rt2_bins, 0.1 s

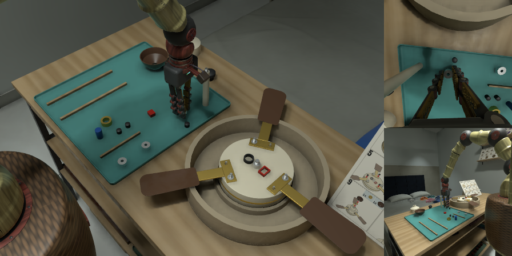R 608 137 46, 1 1 -100, -97 -23 -1, 23. Base. Camera 135 -542 868, 40 54 -74, 79 -61 -1

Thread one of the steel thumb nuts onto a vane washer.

0 130 116 142 126 127 133 255 128 128 128
